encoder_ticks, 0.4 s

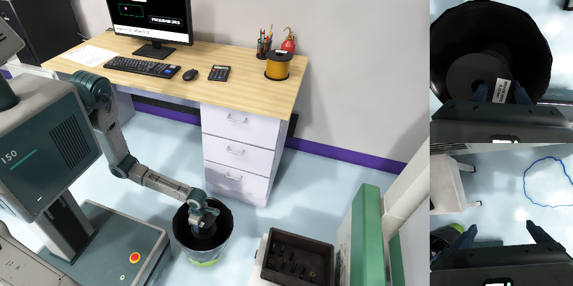R joints 44 0 62 0 -106 0, 724 -240 578, 0 0 -100, 0 -100 0, 110. L joints -6 5 88 5 -82 0, 400 281 299, 0 0 -100, 0 -100 0, 51. Torso joints 487. Camera 733 -293 1419, -29 68 -67, 93 38 -2
2552,2048,2753,2047,839,2048,110,1976,2109,3052,2109,1118,2045,51,487

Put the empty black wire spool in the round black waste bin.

2552,2048,2753,2047,840,2048,110,2041,2092,2773,2093,1334,2027,41,487
